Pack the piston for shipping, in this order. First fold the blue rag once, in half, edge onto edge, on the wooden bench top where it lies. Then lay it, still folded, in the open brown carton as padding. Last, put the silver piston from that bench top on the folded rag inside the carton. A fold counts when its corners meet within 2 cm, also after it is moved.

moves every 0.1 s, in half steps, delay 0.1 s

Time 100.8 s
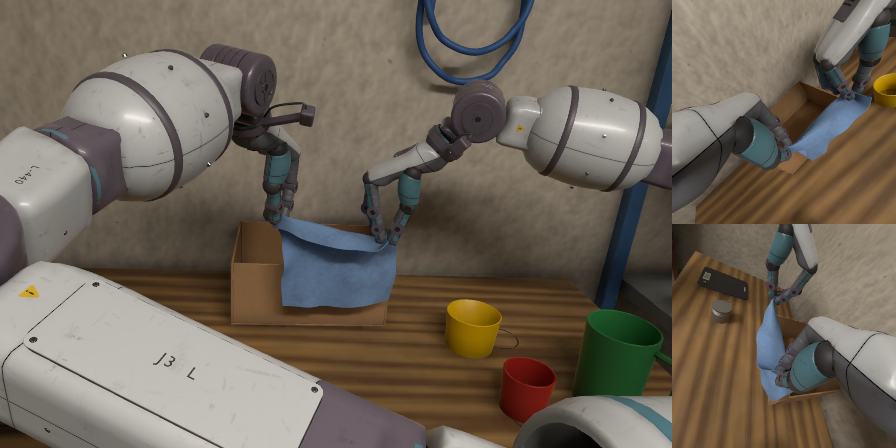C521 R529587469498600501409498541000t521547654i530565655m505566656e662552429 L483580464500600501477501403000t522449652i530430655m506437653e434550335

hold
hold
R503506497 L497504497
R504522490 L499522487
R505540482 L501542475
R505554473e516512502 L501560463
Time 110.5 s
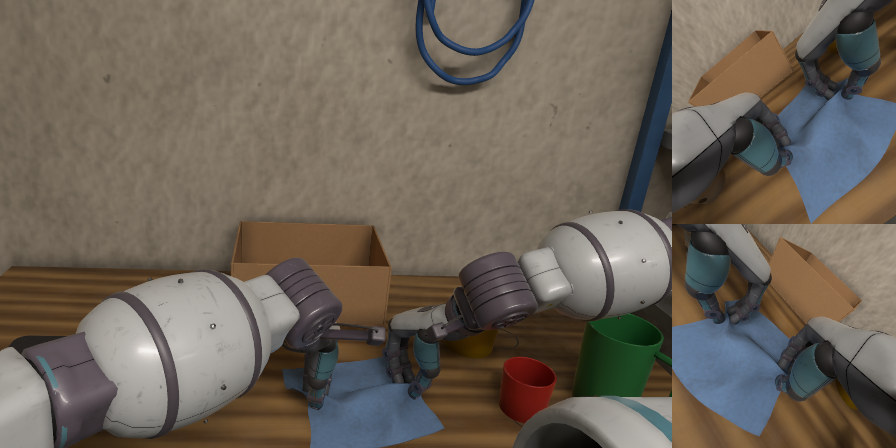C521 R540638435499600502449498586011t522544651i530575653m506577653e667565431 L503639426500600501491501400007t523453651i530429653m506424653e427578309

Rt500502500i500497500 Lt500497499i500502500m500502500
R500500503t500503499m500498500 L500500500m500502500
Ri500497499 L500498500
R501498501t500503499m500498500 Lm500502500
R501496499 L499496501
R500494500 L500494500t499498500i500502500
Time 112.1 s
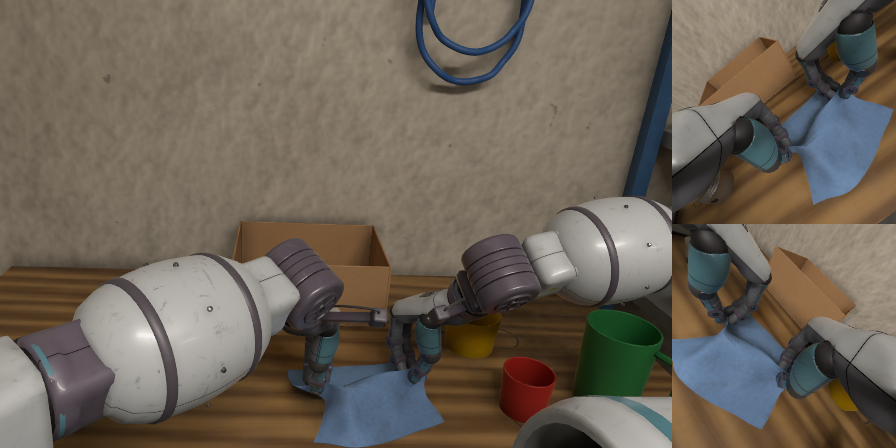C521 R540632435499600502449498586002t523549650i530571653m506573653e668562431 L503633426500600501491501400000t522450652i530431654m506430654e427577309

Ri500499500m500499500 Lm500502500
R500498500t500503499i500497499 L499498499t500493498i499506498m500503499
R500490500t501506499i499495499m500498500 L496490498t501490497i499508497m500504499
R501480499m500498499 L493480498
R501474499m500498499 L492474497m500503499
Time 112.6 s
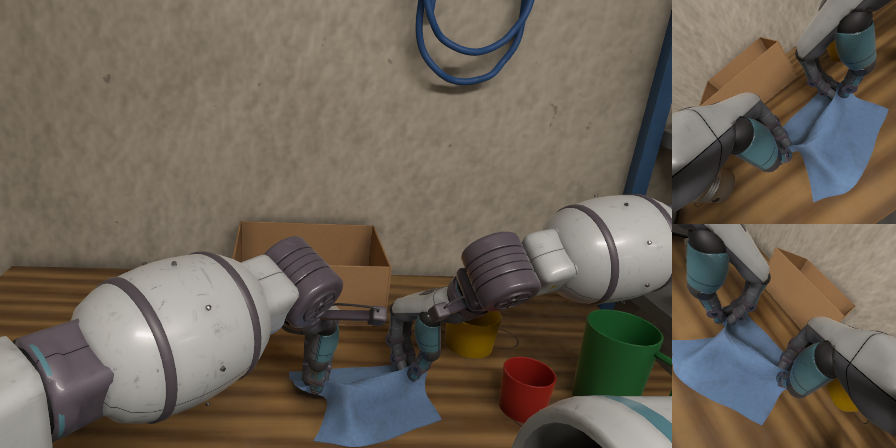C521 R540631435499600502449498586000t522550651i530570653m506571653e668561430 L503631426500600501491501400000t522451652i529431654m506432654e427577309

R501472499t501507498i500494498m500497499 L490472496t501489496i500509497
R501472499i500493498 L489472497
R500472500 L487472498
R501474499499500499500 L490474498
R503476500m500499500 L492476497
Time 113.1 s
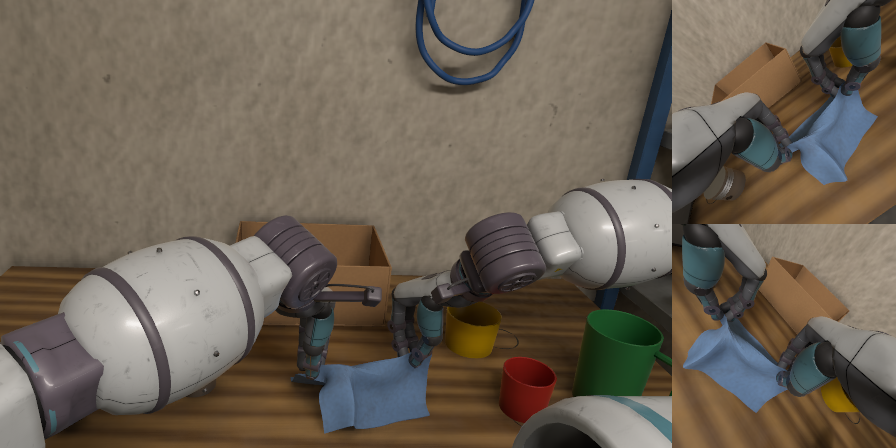C521 R540624435499600502449498586000t523551651i530571654m506568652e668558430 L500624425500600501491501400000t523451652i530431654m506433653e427578307

R503484500i500492497 L493484498
hold
Rt500507498
hold
hold
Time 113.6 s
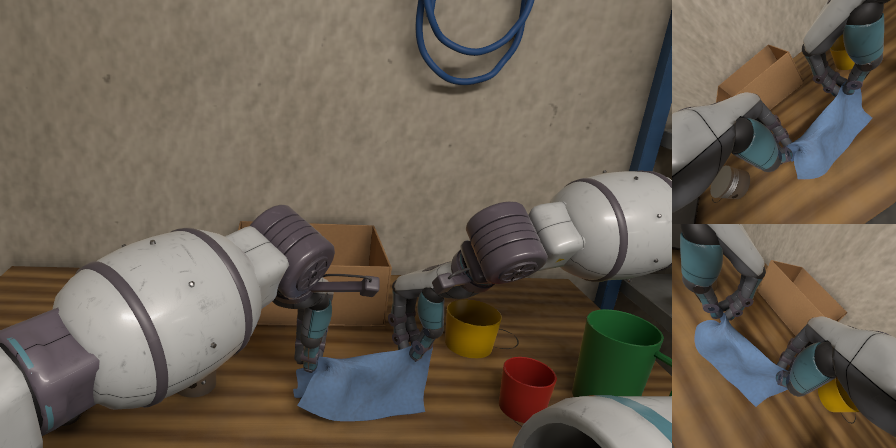C521 R540621434499600501449499586000t523551651i530571654m506568652e668556429 L500622425500600501491501400000t523450652i530430655m506434653e427578306

Rt499507497m500499500
Ri499491497
hold
hold
hold
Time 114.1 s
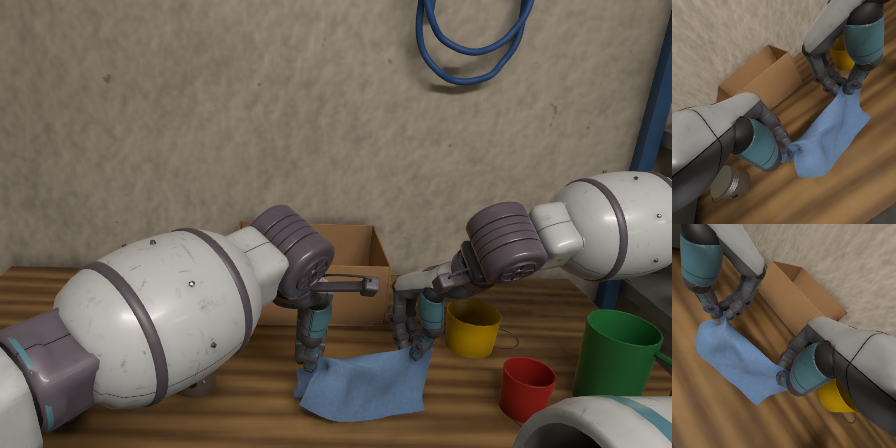C521 R540621434499600501449499586000t523551651i530571654m506567652e668556429 L500622425500600501491501400000t523450652i530430655m506434653e427578306

hold
hold
hold
hold
hold
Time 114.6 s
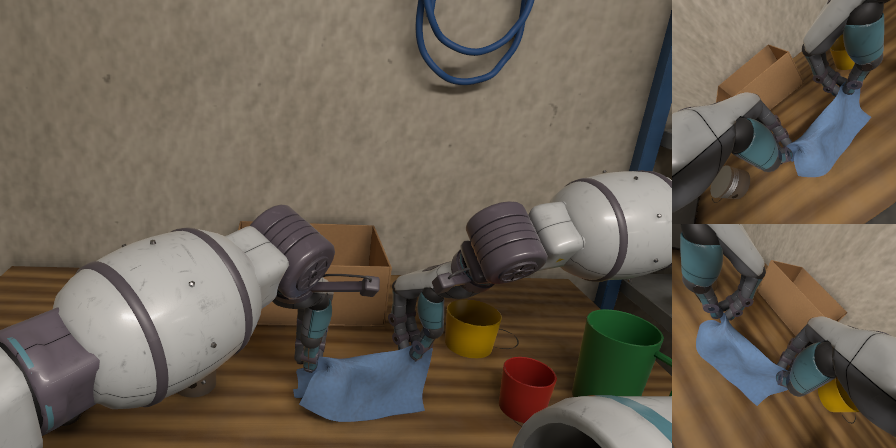C521 R540621434499600501449499586000t523551651i530571654m506567652e668556429 L500622425500600501491501400000t523450652i530430655m506434653e427578306

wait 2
R504482499 L497482497
R504462496 L497462491
R504446493e507462490 L497446489
R506444492 L497444489
R504446493 L497448491
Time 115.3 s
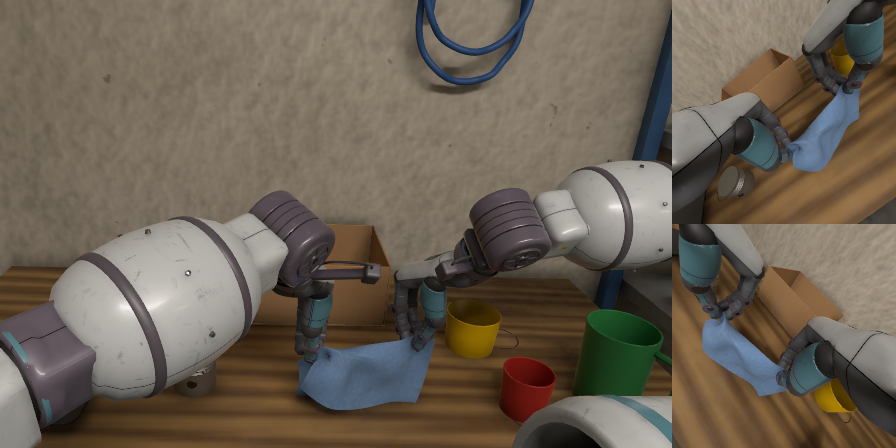C521 R540615433499600501449499586000t523551651i530571654m506567652e669552428 L500616424500600501491501400000t523450652i530430655m506434653e427578306

R504456496 L496456493
R504474499 L496474496
hold
hold
L497500500
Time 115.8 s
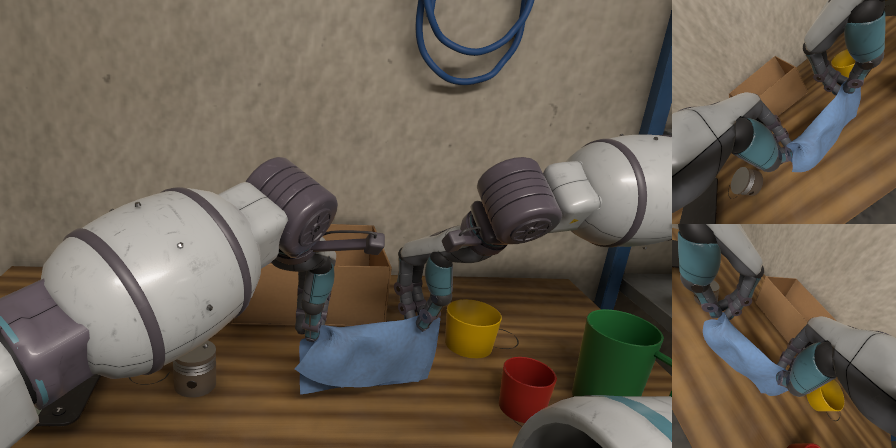C521 R540606432499600501449499586000t523551651i530571654m506567652e669547427 L499607422500600501491501400000t523450652i530430655m506434653e427577306

hold
hold
hold
hold
hold
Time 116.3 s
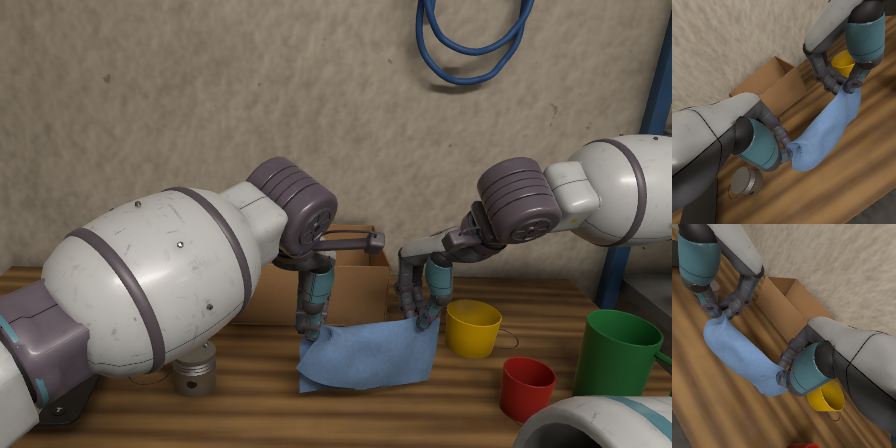C521 R540606432499600501449499586000t523551651i530571654m506567652e669547427 L499607422500600501491501400000t523450652i530430655m506434653e427576306

hold
hold
hold
hold
hold
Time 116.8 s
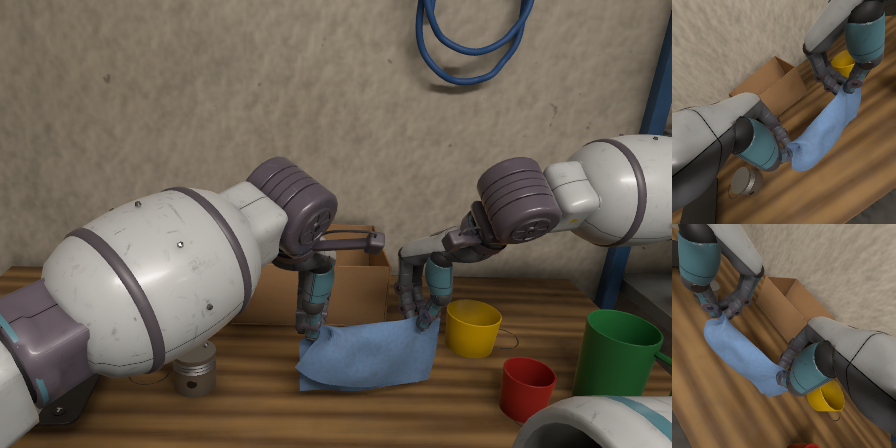C521 R540606432499600501449499586000t523551651i530571654m506567652e669546427 L499607422500600501491501400000t523450652i530430655m506434653e427576306

hold
hold
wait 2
R507506482494502500500 L502506479494502500500
R512512461489502497500 L507512458487502498500
R518518444485500495500 L511516442483500497500
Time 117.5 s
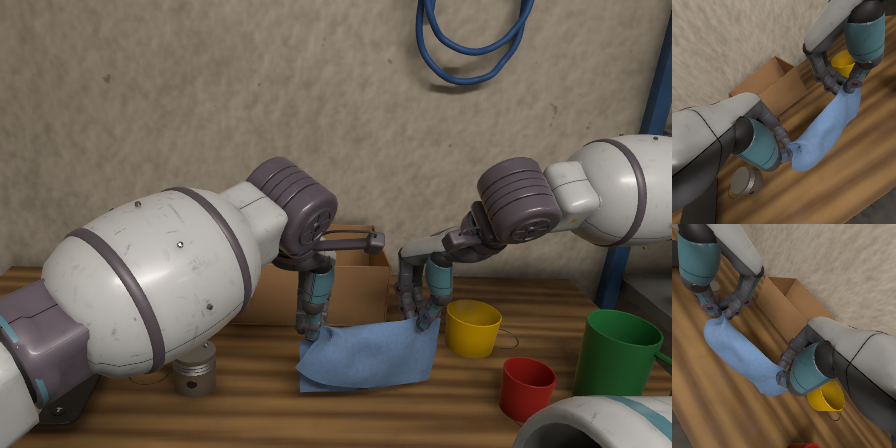C521 R540606431499600500449500586000t523551651i530571654m506567652e669547427 L500607421501600500491500400000t523450652i530430655m506434653e427577305

R517520442482500495500 L511520442483500497500
R514530459479500495500 L508528456479500495500
R507538485477500494500 L503536480476500495500
R500540520480500494500 L494540514479500495500
R493538545485500495500e497532508 L488538542483500497500
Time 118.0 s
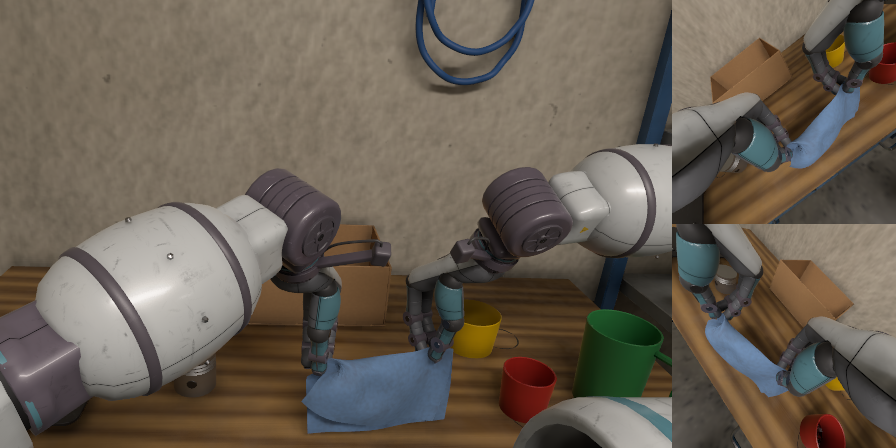C521 R543612419503599485449514585000t523551651i530571654m506567652e669551428 L502613409504599485491485402000t523450652i530430655m506434653e427579303

R489534558486500497500e494526508 L485532556487500498500e502462551
R490532559489500497500 L483530558490500498500
R492534558 L485534556
R490536556 L483536555
R490540554 L486540552500500500500
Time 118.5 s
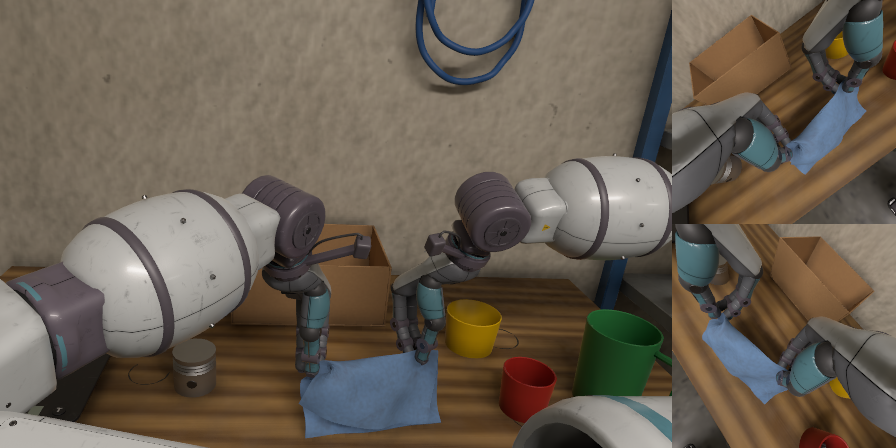C521 R541620431506596474450525583000t523551651i530571654m506567652e667558430 L500621421506596474490475404000t523450652i530429655m506434653e427571315

R492542552 L486542549
R493540545506500503500 L486540544507500502500
R495540538511500503500 L488538537513500505500
R497536531515500505500 L489536529515500505500
R497532525517500503500 L491532525515500505500
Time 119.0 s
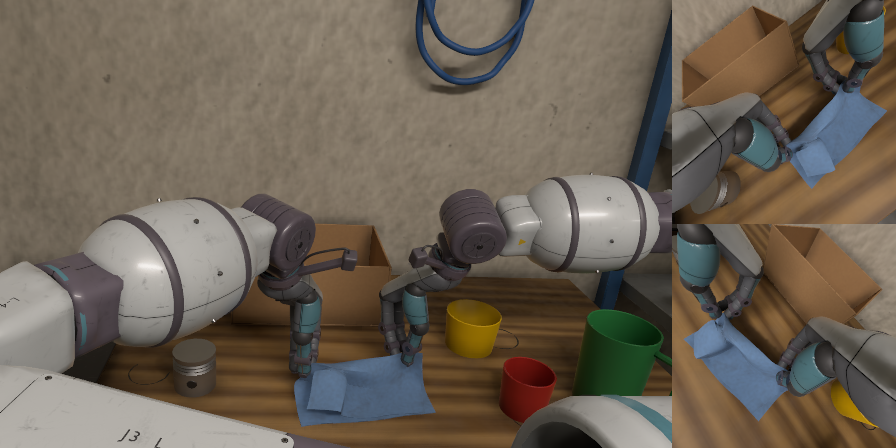C521 R538630443505597477449522583000t523551651i530571654m506567652e665565431 L497631433506597477490477403000t523450652i530429655m506434653e428568322

R500522517 L493522515511500503500
hold
hold
hold
hold
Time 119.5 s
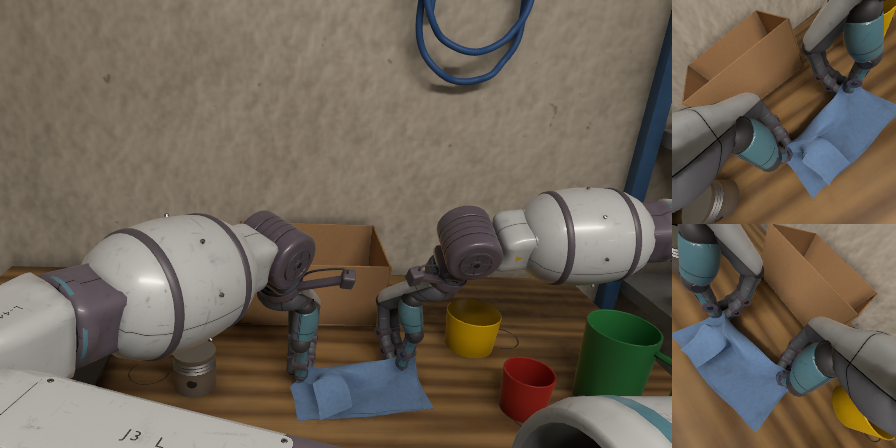C521 R537634446503599484449515585000t523551651i530571654m506567652e665566432 L496635436504599484491484402000t523450652i530429655m506434653e428569322

hold
hold
L497504497499502499500
L497504494t499492498i500509497
L496504493496504498500t499501500i500503498m500495501
L496504493496504498500t498505501i500500499
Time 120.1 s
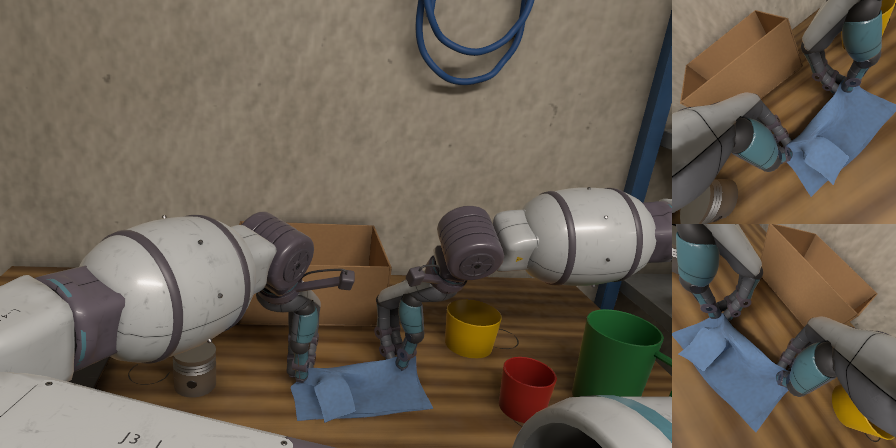C521 R537634446503599484449515585000t523551651i530571654m506567652e665566432 L496635436504599483490484402000t523449652i530429655m506434653e428569322

R503502503 L497504494496504498500t498510501i499496499m500492501
Rt500508498 L499504496499504499500t499506501i500497501m500497501
L499502496499504499500t499506501i500495501m500495501
L499502493496504498500m500498500
Ri500491497m500499500 L499500493496504498500t500505500i500495500m500495500
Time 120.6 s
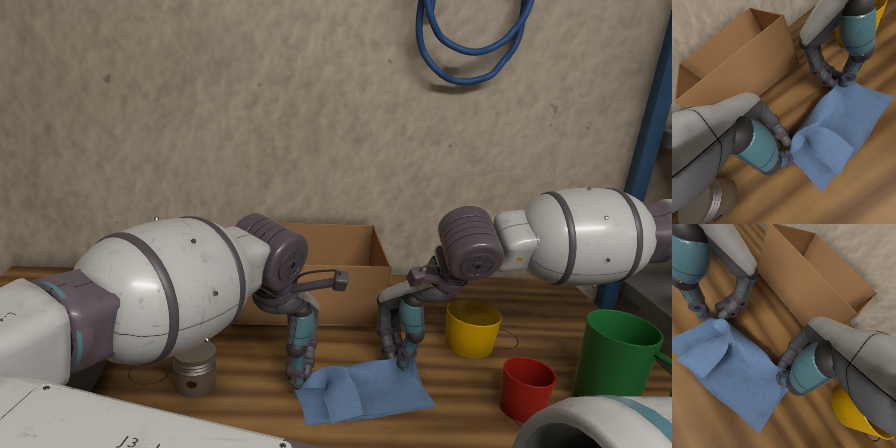C521 R537634447503599484449515585000t523551651i530571654m506567653e665566432 L496636434505598481486481403012t521458653i530426655m506425655e428570321

Rt500508497 L500500494496504498500t500501500i500499500m500499500
L499498496497504497500t500503500i500497500m500497500
L499498496497504497500t500501500i500499500m500499500
L499498496497504497500t500505500i500496500m500495500
L500498494496504498500t500501500i500499500m500499500
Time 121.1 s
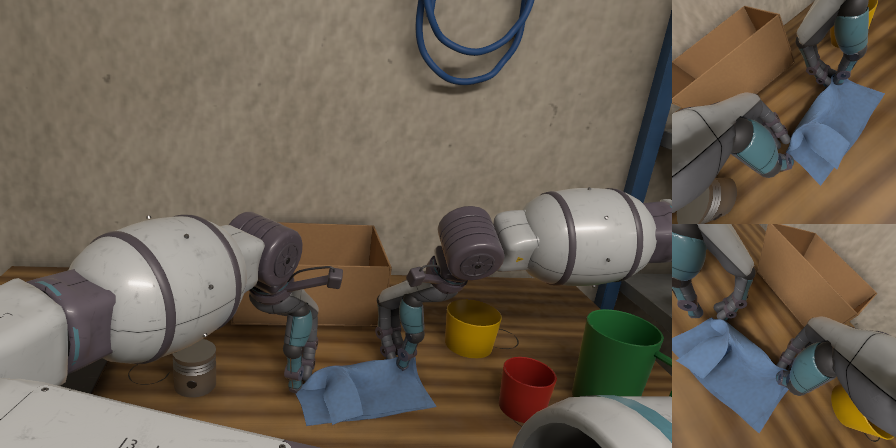C521 R537634447503599484449515585000t523551651i530571654m506567653e665566432 L495636433506597477482479404020t521462653i530422655m506422654e428570321

L499498496496504498500t500504500i500496500m500496500
L497498494496504498500t500501500i500499500m500499500
L497498494t500504500i500496500m500496500
L497496494499504499500t501501500i500499500m500499500
L499496496497504497500t501504500i500496500m500496500
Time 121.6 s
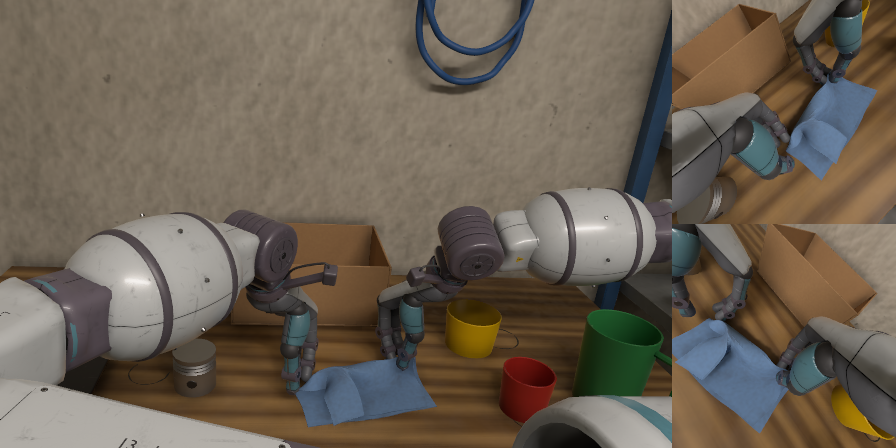C521 R537634447503599484449515585000t523551651i530571654m506567653e665566432 L495635431506596474479476405029t521467653i530417655m506417654e428570320

L499498496496504498500t500506500i500494500m500494500
Lt500510500i500491500m500491500
Lt500511500i500490500m500490500
Lt500509500i500492500m500492500
Lm500495500
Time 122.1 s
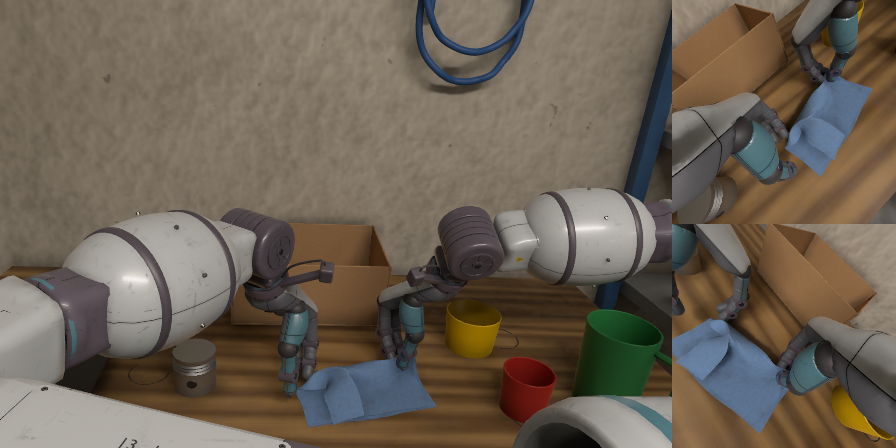C521 R537634447503599484449515585000t523551651i530571654m506567653e665566432 L495635430507596472477475406051t521478653i530406655m506406654e428569320

hold
hold
L507500499507498502500t500501500i500498500m500499500
L516500499514494503500t500505500i500495500m500495500
L524498496521490508500t500506500i500494500m500494500
L530498496525488509500
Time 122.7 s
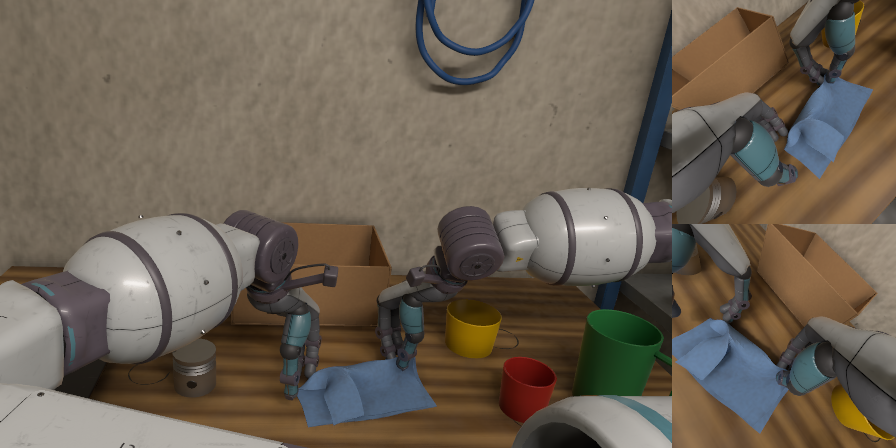C521 R537634447503599484449515585000t523551651i530571654m506567653e665566432 L496635430506597477479479405060t521482653i530401655m506401654e428570319

L531498498525490509500
L530500499523492506500
L530502502515494505500
L534504504510494502500
L538504505507494502500e502492526
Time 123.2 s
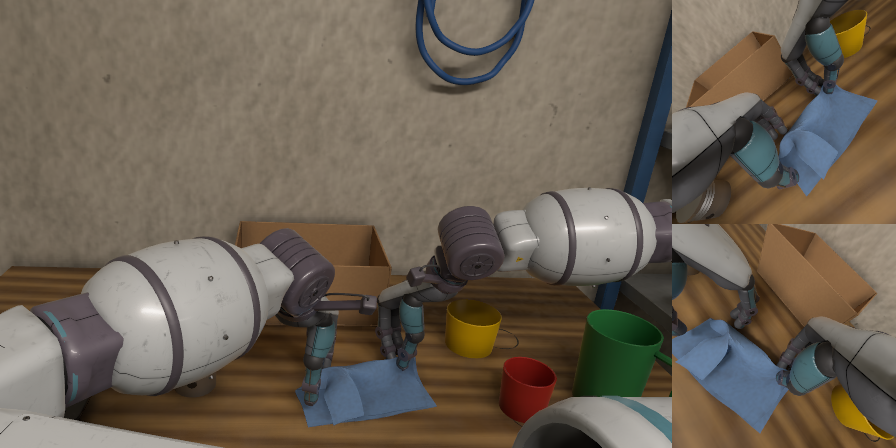C521 R537634446503599484449515585000t523551651i530571654m506567653e665566432 L503634431501600496487496401069t521487653i530397655m506397654e427573316

L537504506507496502500
L530508505504498502500
L518514505503498500500
L507518502
L503518500
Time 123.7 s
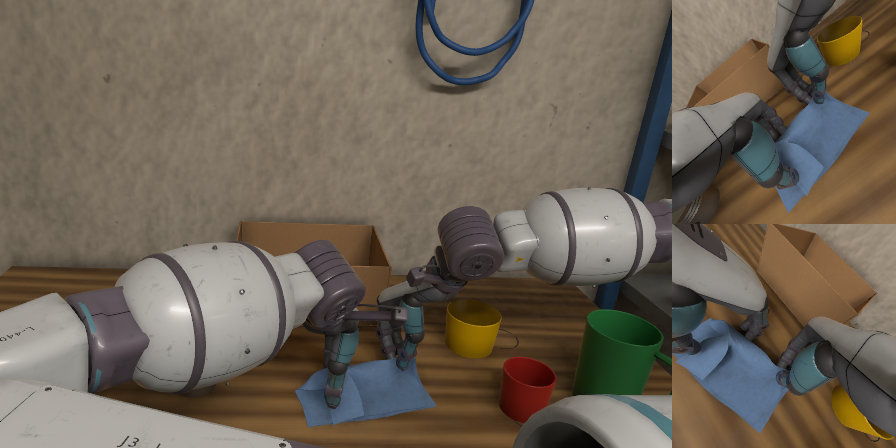C521 R537634446503599484449515585000t523551651i530571654m506567653e665566432 L511636432500600500491500400069t521487653i530397655m506397654e428570322

L500512500
hold
L492502497
L485502495
L479502495t501501500
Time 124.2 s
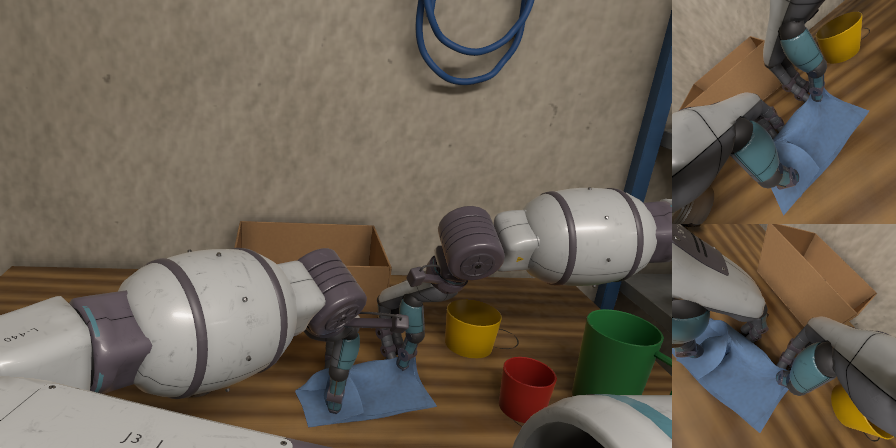C521 R538634447503599484449515585000t523551651i530571654m506567653e665566432 L511639432500600501491501400069t521487653i530397655m506397654e428571322

L479500495
L479500495
L480502497
L480502497t499501500
L480500497
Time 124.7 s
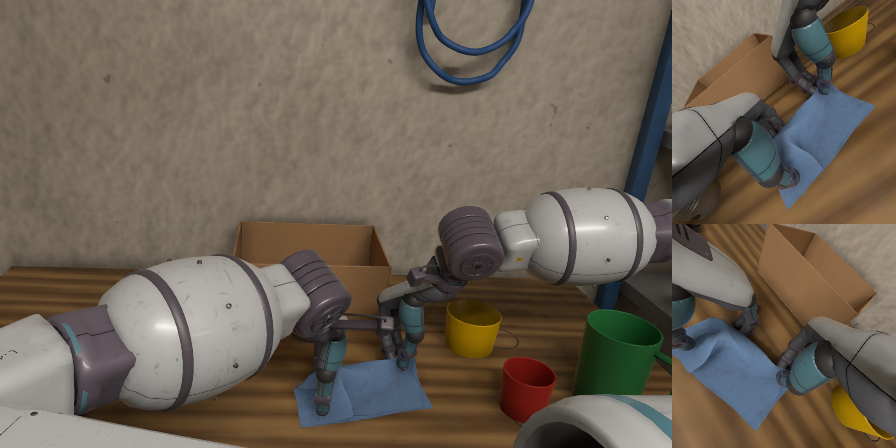C521 R537634446503599484449515585000t523551651i530571654m506567653e665566432 L506639431501600501491501400070t522487653i530397655m506397654e427574317

L479500495
L480502497
L486502497
Lt498500500
hold
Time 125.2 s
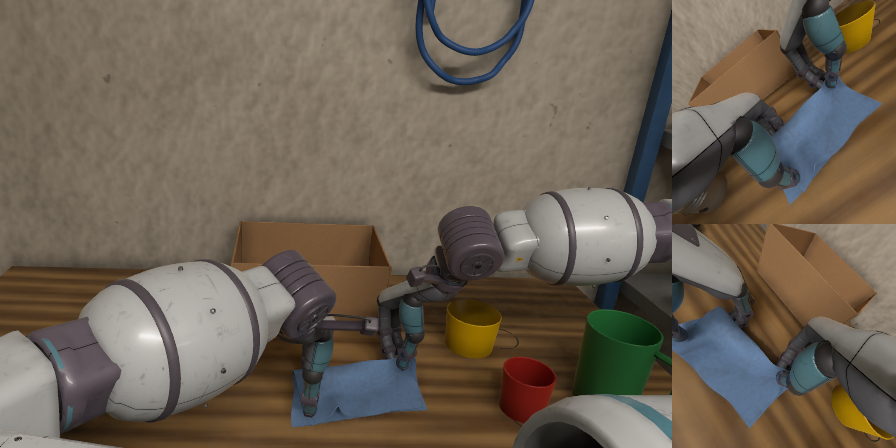C521 R537634446503599484449515585000t523551651i530571654m506567653e665566432 L502639430501600501491501400070t522488653i530397655m506397654e427576312

Lt498500499
hold
L499498501496500498500
L497494503487500498500
L496488507479500495500t500499501
L494488508476500495500t501494501i500503500m500501500
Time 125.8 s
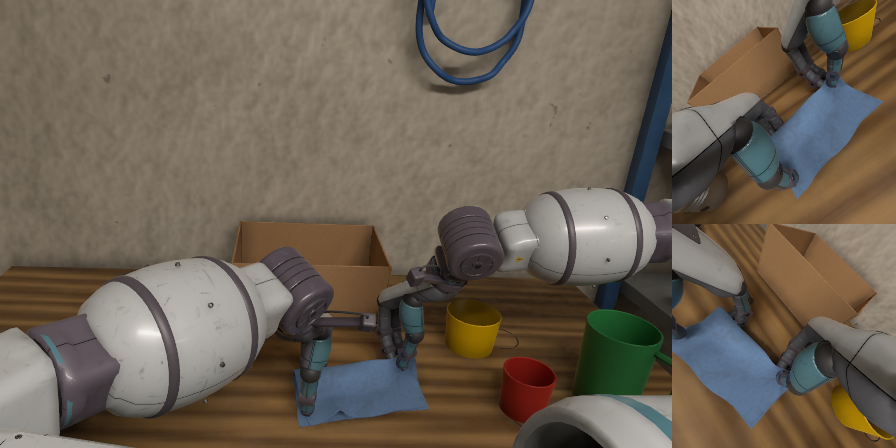C521 R537634446503599484449515585000t523551651i530571654m506567653e665566432 L501638430501600497491497400070t520487652i530397655m506397654e427575314

L490488510477500494500t501491500i500505500m500503500
L487490507479500495500t501497500i500502500
L489492505485500495500t500497500i500504500m500505500
L490496501490500498500i500504500m500505500
L493500501t500497500i500505500m500505500
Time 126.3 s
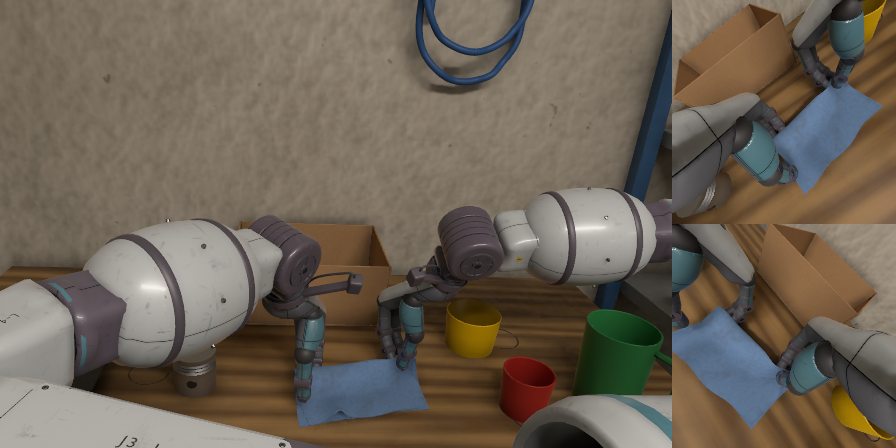C521 R537634447503599484449515585000t523551651i530571654m506567653e665566432 L499636431505598479491479403060t521481653i530401655m506400654e428569321

L496500504t500496500i500505500m500505500
L500502506i500506500m500505500
L501502507t500496500m500505500
L501502507t500496500i500505500m500505500
L501502507t500496500m500504500
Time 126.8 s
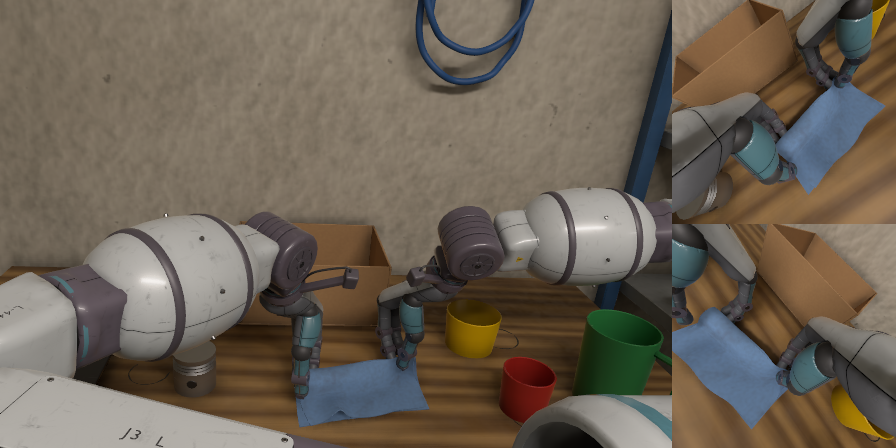C521 R537634447503599484449515585000t523551651i530571654m506567653e665566432 L498636432505597477491478403047t521476653i530410655m506409654e428568322

L500502506t500496500i500505500m500505500
L500502506t500496500
L500500506t500496500i500505500m500505500
L501502507t500496500
L501502507t500496500i500505500m500505500
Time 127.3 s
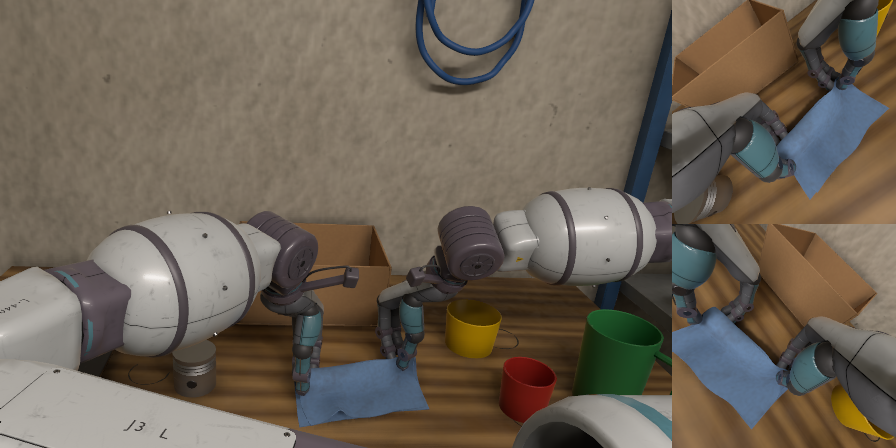C521 R537634447503599484449515585000t523551651i530571654m506567653e665566432 L498636434505597477491478403035t522471653i530416655m506415654e429567324

L500502506t500495500
L500500506t500495500i500505500m500505500
L500500506t500495500
L501502507t500495500i500506500m500505500
L501502507t499495500i500506500m500505500
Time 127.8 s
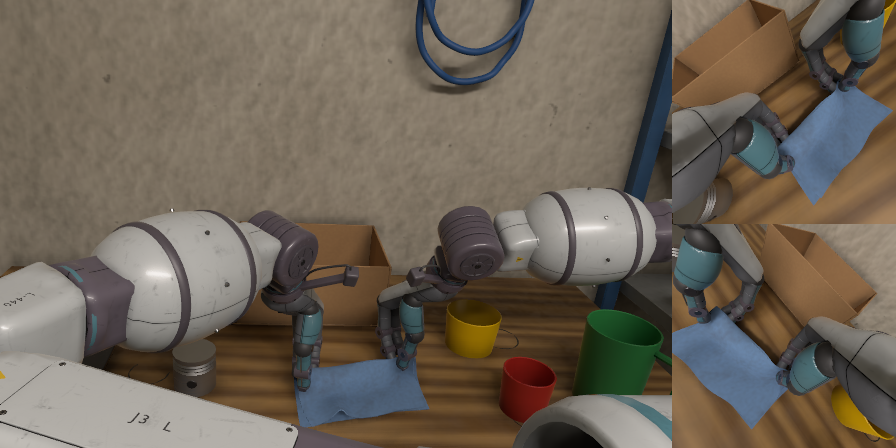C521 R537634446503599484449515585000t523551651i530571654m506567653e665566432 L498636435505597477491478403021t522464653i530422655m506422654e429567326

L501502507t499495500i500506500m500505500
L500500506t500495500i500507500m500505500
L500500506t500495500i500507500m500505500
L500500506t500495500i500507499m500505500
L500502506t500495500i500508499m500505500
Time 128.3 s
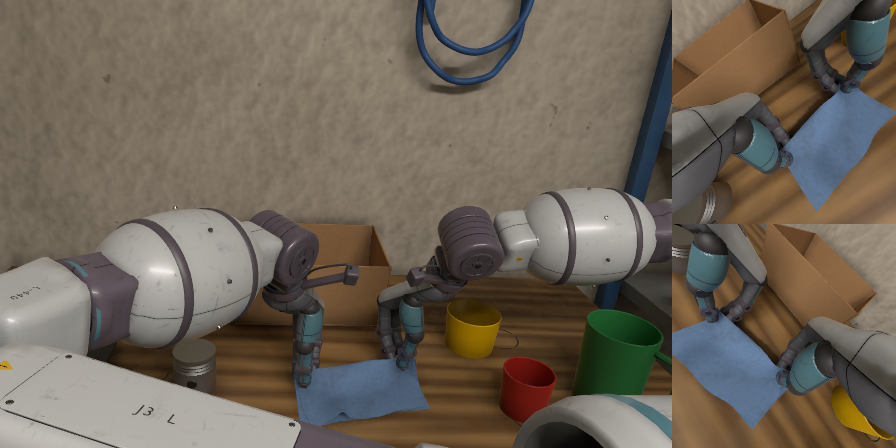C521 R537634447503599484449515585000t523551651i530571654m506567653e665566432 L498637437505597477491478403005t521456653i530432655m506430655e429566327

Lt500494500m500505500
Lt500493500m500506500
Lt500497499m500506500
L500498500506500500500t500490497i499506498m500503498
L501496499511500503500t501486496i499509497m500504497
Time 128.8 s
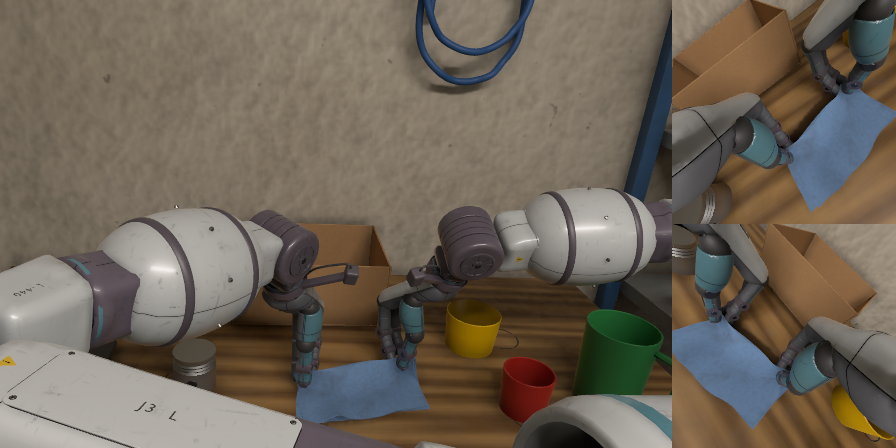C521 R537634446503599484449515585000t523551651i530571654m506567653e665566432 L498637438505597477491478403000t521456655i530435656m506436656e430565328

L500496497514500503500t501482495i499510496m500504497
L500494497
L500494500
L500492503i499511496
L499494501
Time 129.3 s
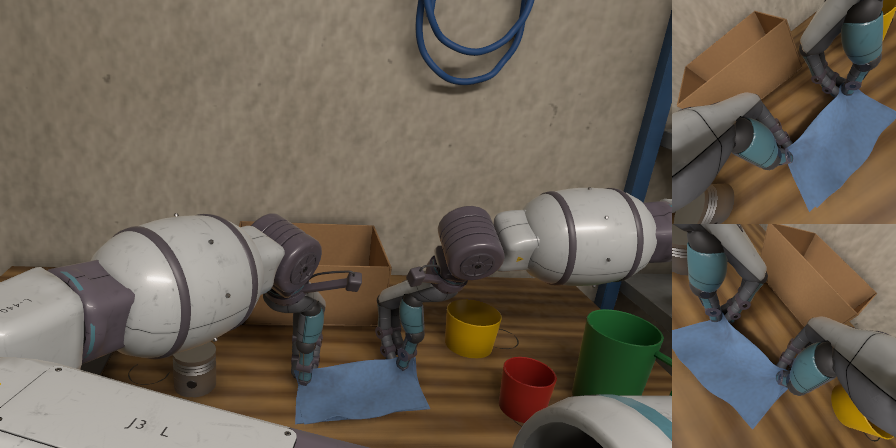C521 R537634446503599484449515585000t523551651i530571654m506567653e665566432 L498636438504599484491485402000t521455655i530435656m505435656e429567324

hold
hold
hold
hold
R498504504494500500500 L498504504493500498500t502480494i499514495m501507497e503502514
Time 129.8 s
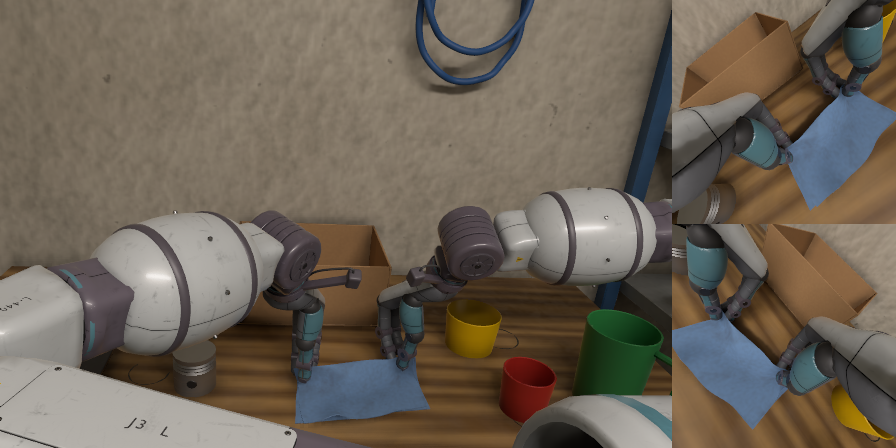C521 R537634446503599484449515585000t523551651i530571654m506567653e665566432 L498635438504599484491485402000t521455655i530435656m505435655e429567324

R498506507489500497500 L497506508489500497500t502479494e505494523
R498510513482500495500 L497510514482502495500e509486538
R497512514479500495500 L497510514482502495500t502479493i500514495
R497510514483500497500 L498510513482500495500
R498510507486500497500 L498508507486500497500
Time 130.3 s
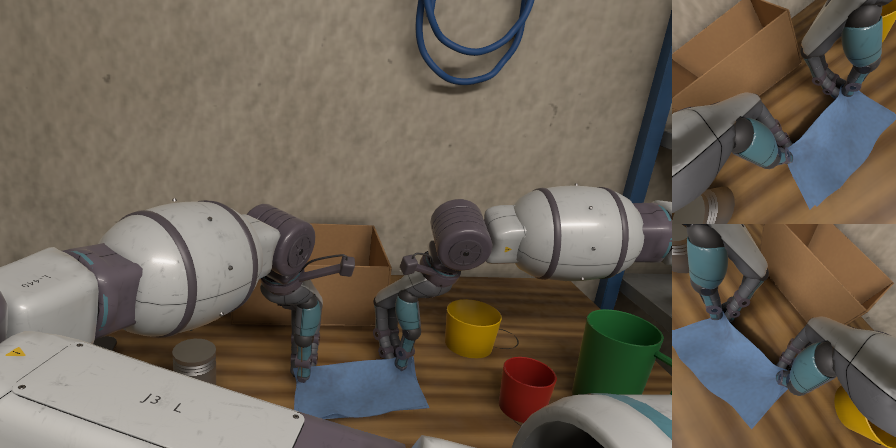C521 R537636448506596472450527582000t523551651i530571654m506567653e663569432 L498637440507596473490473404000t521455655i530435656m506435656e430565330

L498504504
L499502501497500500500
hold
hold
R500502503
hold
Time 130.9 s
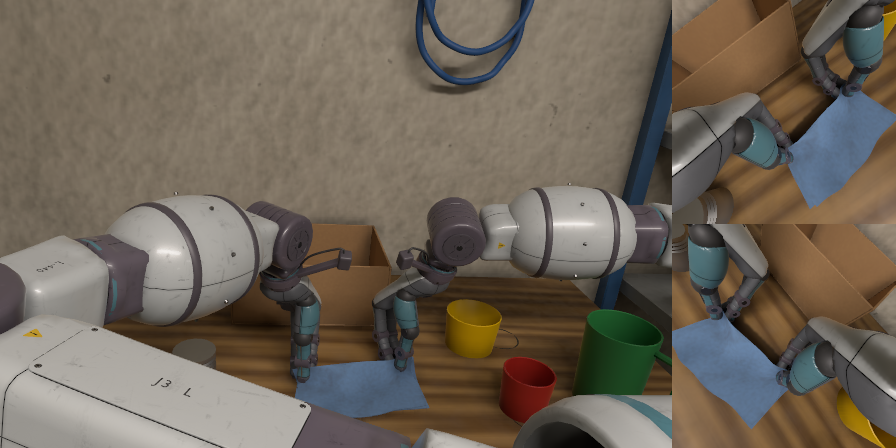C521 R537637449507594468450531581000t523551651i530571654m506567653e662570432 L498637440508594468490468406000t522455655i531436655m506435656e431563334

hold
L499502499
hold
hold
hold
R501478499503500500500 L499480499503500500500
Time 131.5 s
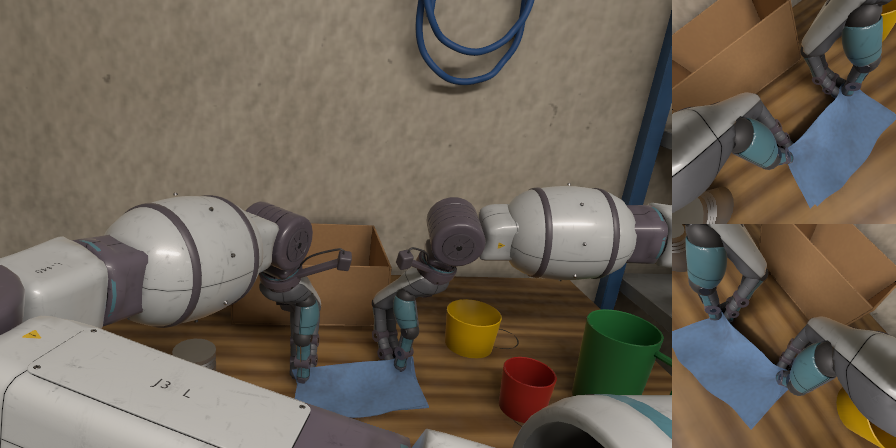C521 R537637449507594468450531581000t523551651i530571654m506567653e662570432 L497637440508594468490468406000t522455655i531436655m506435656e431563334

R502456496506500500500 L500456497506500500500
R502434493507500502500 L502436493507500502500
R502432490508500503500e507454493 L503430492508500503500e500494489
R502428493508500503500 L503428492508500503500
R502430493507500502500 L502430493507500502500
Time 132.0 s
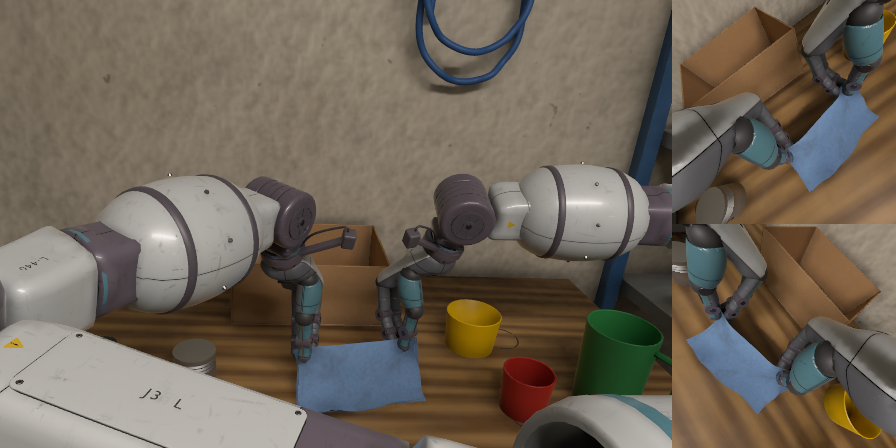C521 R537624448505596473450526583000t523551651i530571654m506567653e663564431 L498625439506596473490473404000t522455655i531436655m506435656e431562331

R500438494506500500500 L500438494507500502500
R502448496506500500500 L502448496506500500500
R500468497 L500470497
hold
R499500501500500500500
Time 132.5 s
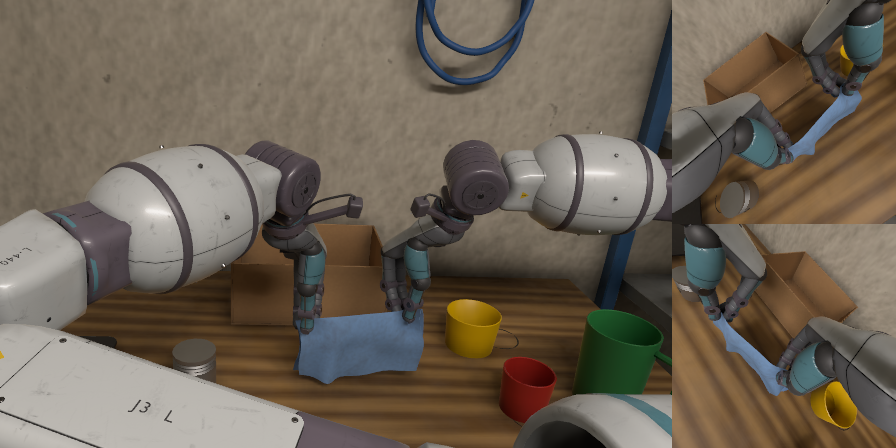C521 R537611447505597478450522584000t523551651i530571654m506567653e664555430 L498613438506597477491478403000t522455655i531436655m506435656e430561327

hold
L500500500
R501500499
L501498499
L503498500
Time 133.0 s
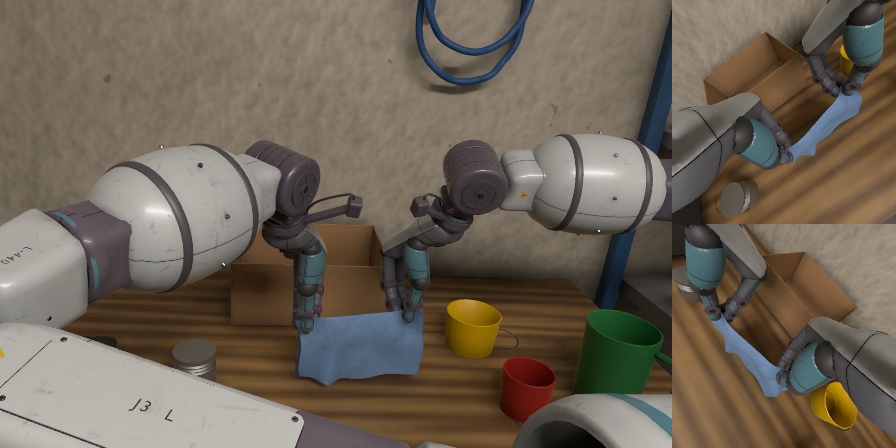C521 R537612447505597478450522584000t523551651i530571654m506567653e664555430 L498613438506597477490478403000t522455655i531436655m506435656e430561327

R501500499 L501498501
R501500499 L500498500
hold
hold
hold
